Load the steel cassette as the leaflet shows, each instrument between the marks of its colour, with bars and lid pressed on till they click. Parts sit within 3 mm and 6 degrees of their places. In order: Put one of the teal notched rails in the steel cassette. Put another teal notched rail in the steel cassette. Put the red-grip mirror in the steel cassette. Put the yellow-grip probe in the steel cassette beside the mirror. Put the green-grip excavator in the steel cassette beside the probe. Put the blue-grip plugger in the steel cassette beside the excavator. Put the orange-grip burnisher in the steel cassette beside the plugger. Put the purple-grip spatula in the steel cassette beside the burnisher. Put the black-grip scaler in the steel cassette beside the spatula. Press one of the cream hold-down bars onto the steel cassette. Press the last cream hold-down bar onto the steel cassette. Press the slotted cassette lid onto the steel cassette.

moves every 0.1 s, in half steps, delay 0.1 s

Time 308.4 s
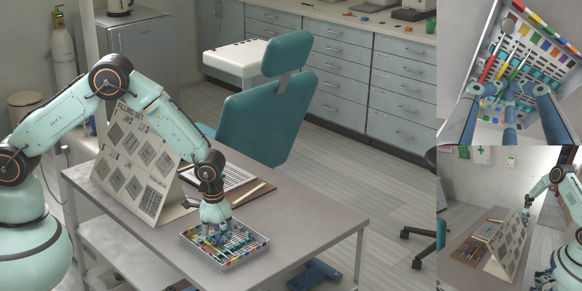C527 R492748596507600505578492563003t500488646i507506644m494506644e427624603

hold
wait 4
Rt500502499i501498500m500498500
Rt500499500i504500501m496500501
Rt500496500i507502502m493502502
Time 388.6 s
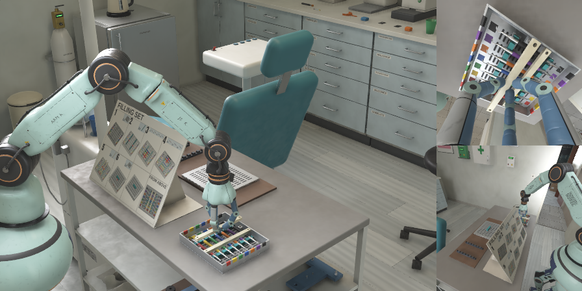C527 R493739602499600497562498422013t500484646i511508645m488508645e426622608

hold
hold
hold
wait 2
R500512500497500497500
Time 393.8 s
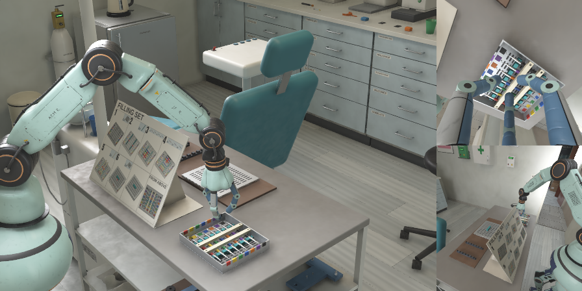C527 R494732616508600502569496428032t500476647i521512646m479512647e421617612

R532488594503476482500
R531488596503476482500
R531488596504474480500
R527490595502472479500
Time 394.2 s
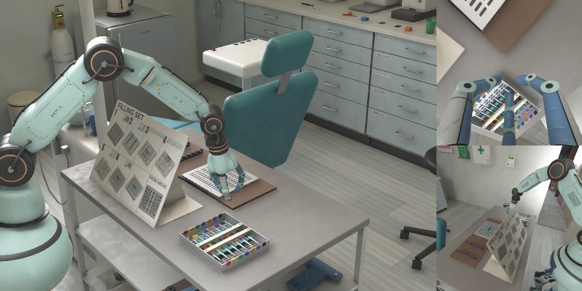C527 R501730637520598507580488442032t500476647i521512646m479513647e420617620

R522492592498470482500
R516496584498470484500
R509500575497468486500
R502502565494466487500
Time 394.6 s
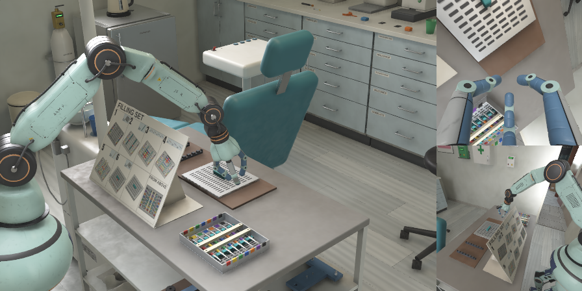C527 R506728657531595511589476462032t500476647i521512646m479513647e419619628

R496504554494466489500
R489506543492468493500
R486508535491468494500
R483510532491466496500
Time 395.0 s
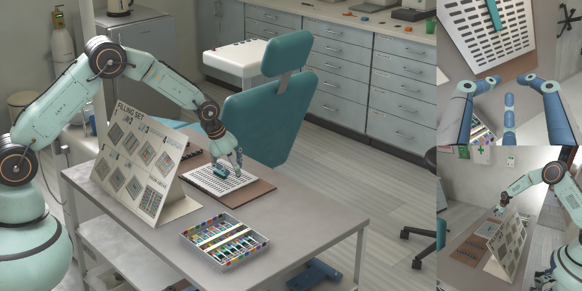C527 R505729668534593514594468487032t500476647i521512646m479513647e418620633

R481510531489466500500
R482510534488468502500
R483508536488468504500
R485508537486468507500
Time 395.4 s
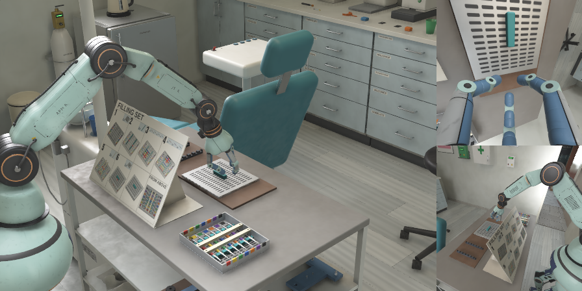C527 R501731675530594514594468514032t500476647i521512646m479513647e418621637

R489508539486470509500
R490508541487470512500
R489506543485470516500
R489506543486472518500
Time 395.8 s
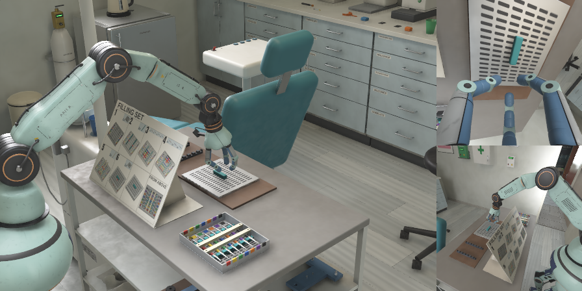C527 R498733684520598510590478539032t500476647i521512646m479513647e419626642

R492506542486474518500
R493508540489474517500
R492512536492476516500
R493518529493480512500
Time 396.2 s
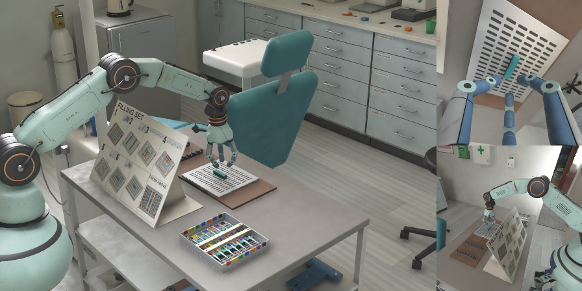C527 R495734693505600503582494558032t500476647i521512646m479513647e423637649

R497522518495488507500
R500522506499496504500
R499516502
R500510500
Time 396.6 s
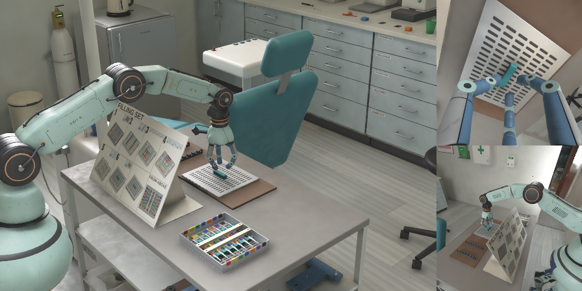C527 R495739696500600500577500564032t500476647i521512646m479513647e426646652

R500506500
R500504500
hold
R500502500
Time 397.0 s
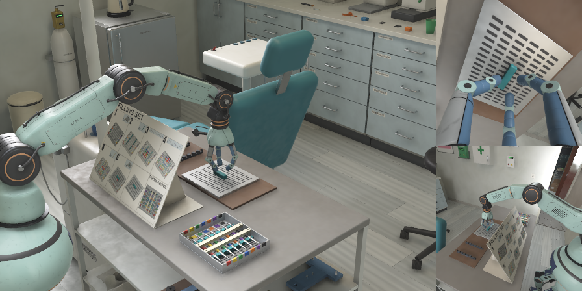C527 R495740696500600500577500564032t500476647i521512646m479513647e426647653

hold
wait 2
R500510500
R501522498
R499524497
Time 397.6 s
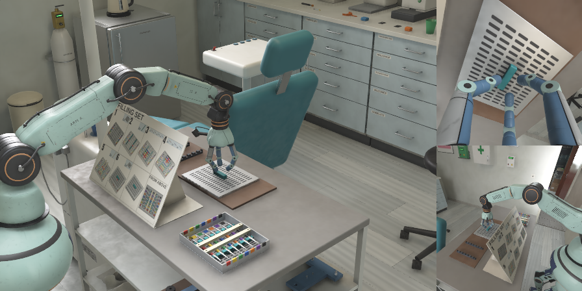C527 R495741696500600500577500564032t500476647i521512646m479513647e426647653

R501518498
R500512500
R500508500
R500506500
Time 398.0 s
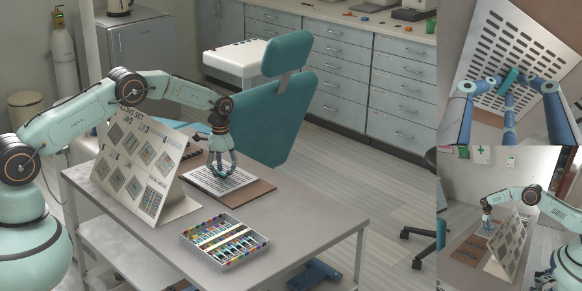C527 R495745696500600500577500564032t500476647i521512646m479513647e427649653

hold
hold
R500500500t500506500i496498500m505497500
hold
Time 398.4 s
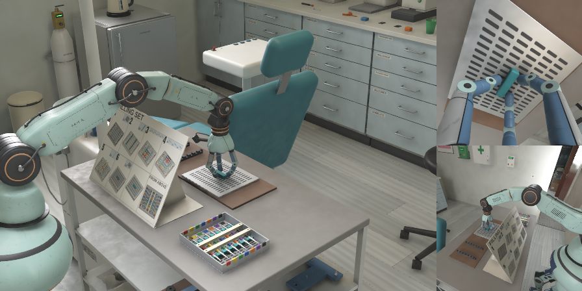C527 R495746696500600500577500564032t500476647i521512646m479512647e427650653

Rt500506500i496498500m505497500
Rt500501500i496497500m505497500
Rt500500499i496497500m501499499
Rt500503499i499499500m502498499
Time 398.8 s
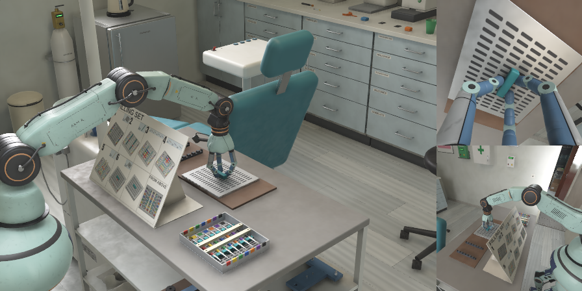C527 R495746696500600500577500564022t500480647i516510647m484510647e427650653

Rt500512495i490494494m511493494
Rt500520491i482489488m520487488
R500498500t500524487i477485483m524484483
R500490500i484486488m517485487
R500480500t500524487i489485491m512484489
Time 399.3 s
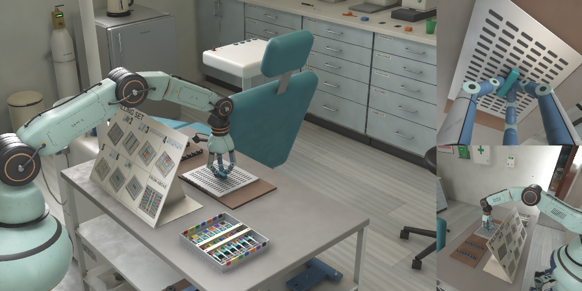C527 R495746696500600500577500564010t500482647i506508642m494508643e427650653

R500476500t500523488i485487488m516486486
R500478500
R500480500
R500488500
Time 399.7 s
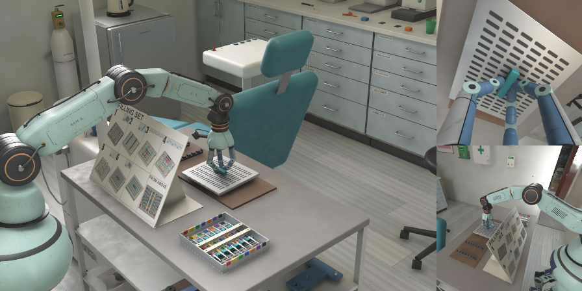C527 R495742696500600500577500564009t500482647i506508642m494508643e426648653

R500494500
hold
R500496500
hold
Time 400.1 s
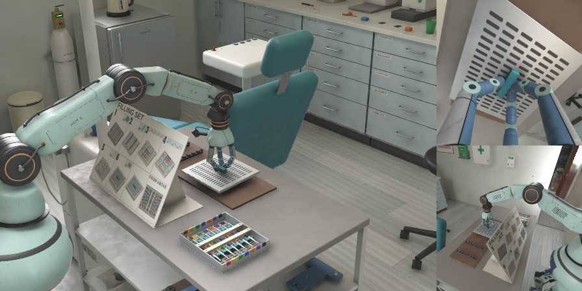C527 R495740696500600500577500564009t500482647i506508642m494508643e426647652

Rt500522488m515486487
hold
hold
R501488492501500498500
R505474481502500494500
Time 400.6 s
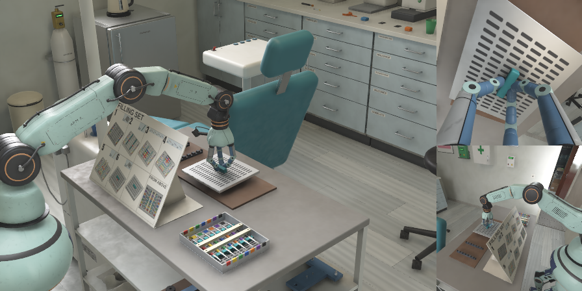C527 R495740696500600500577500564009t500482647i506508642m494508643e426647652

R514458458508500486500
R519452435511500478500
R523454414509500478500
R526466407507502483500
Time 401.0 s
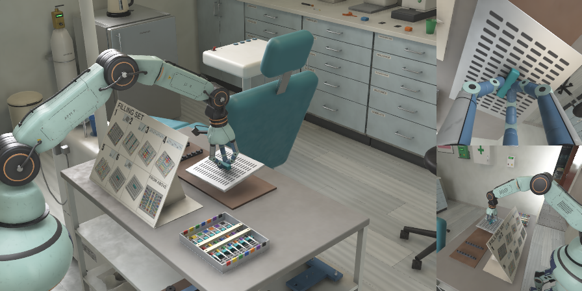C527 R498731685513599506576487563009t500482647i506508642m494508643e423634645

R528480401503502486500
R524490400499502491500
R520500400
R517504397496500499500
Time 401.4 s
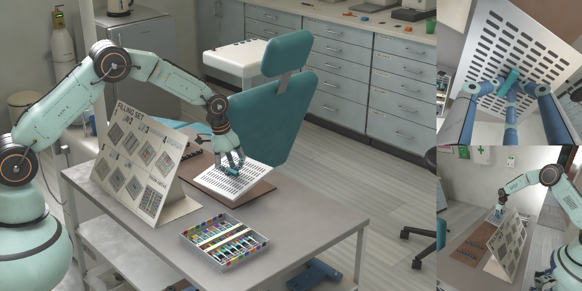C527 R504728663521597508575479562009t500482647i506508642m494508643e421623634

R510506399496500500500
R502502397494502504500
R492500400493502506500
R484500399494502509500
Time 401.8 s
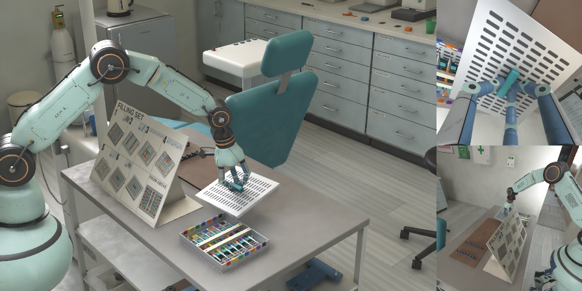C527 R506729640520598505576482562009t500482647i506508642m494508643e422621624

R475498400494500509500
R471496400494500510500
R467496403493502512500
R466498405495502513500
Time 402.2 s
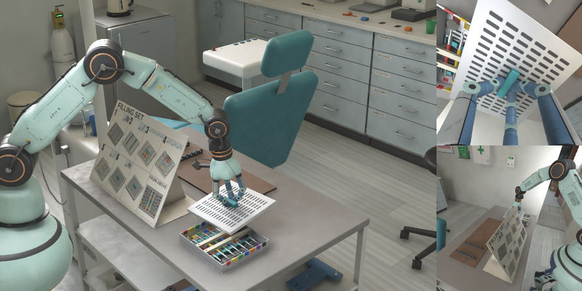C527 R500729618513599501577489562009t500482647i506508642m494508643e421618615

R470502419496500511500
R477508433496500509500
R486516460
R493520484497500503500
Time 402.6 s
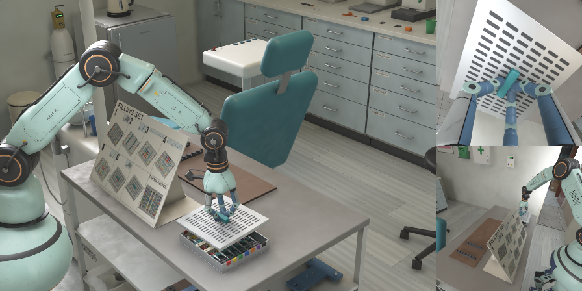C527 R494730601506600498578497562009t500482647i506508642m494508643e421617608

R497516497497500501500
R500508500
R500504500
hold
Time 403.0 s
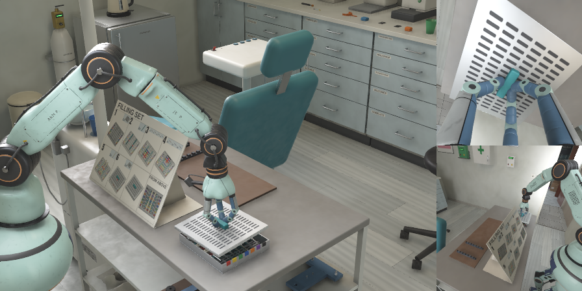C527 R494733600505600497578498562009t500482647i506508642m494508643e422618607

R500500500
R500500500
hold
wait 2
R500508500
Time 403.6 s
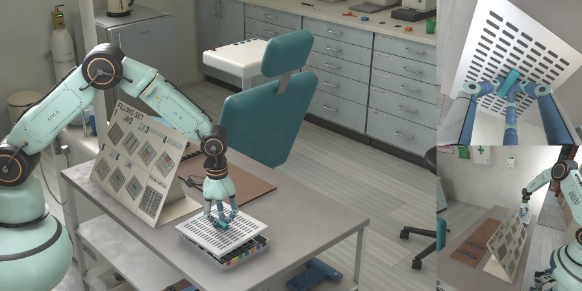C527 R494734600505600497578498562009t500482647i506508642m494508643e423618607

R500516500
R500520500
R500518500
R502512501
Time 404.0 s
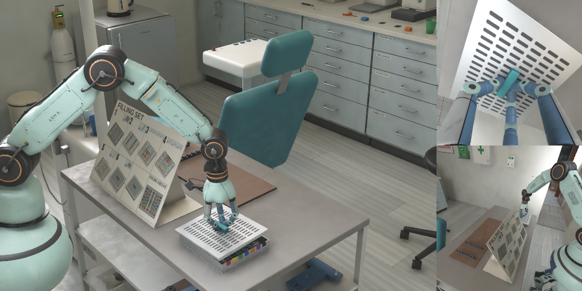C527 R494737600505600497578498562009t500482647i506508642m494508643e424620607

R504504500
R509500499
R512500498
R511502500499500504500
